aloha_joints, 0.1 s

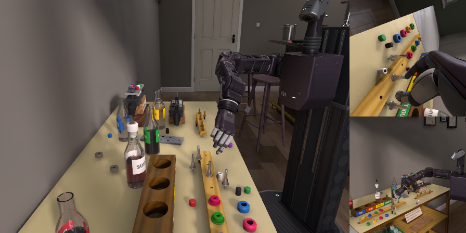R joints 98 -7 -104 67 76 -41 2, 563 225 891, 43 -9 -90, 23 97 2, 16, tips 12 19 104, 13 60 105, 6 36 63, -9 34 55, -18 33 50. Torso joints 550. Base. Camera 870 830 1245, -26 -90 -35, -96 28 -1
[1.708, -0.130, -1.810, 1.172, 1.320, -0.718, 0.030, 0.20, 0.012, 0.019, 0.104, 0.013, 0.060, 0.105, 0.006, 0.036, 0.063, -0.009, 0.034, 0.055, -0.018, 0.033, 0.050, 0.550, 0.000, 0.000, 0.000]

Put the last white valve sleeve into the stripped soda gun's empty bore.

[1.587, -0.235, -1.766, 1.009, 1.280, -0.697, -0.134, 0.20, 0.012, 0.020, 0.104, 0.013, 0.060, 0.105, 0.005, 0.036, 0.063, -0.009, 0.034, 0.055, -0.018, 0.033, 0.050, 0.550, 0.000, 0.000, -0.001]
